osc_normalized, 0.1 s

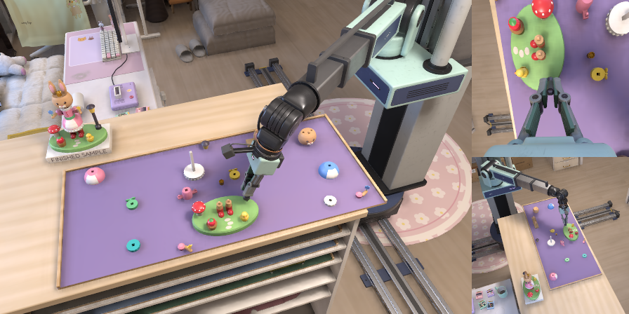R 696 438 914, 34 -3 -94, -5 -100 1, 8. Base. Camera 879 1042 1669, -17 -68 -71, -96 29 -4

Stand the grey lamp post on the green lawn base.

[-0.001, 0.000, -0.013, 0.000, 0.000, 0.000, 0.99, 0.000, 0.000, 0.000]
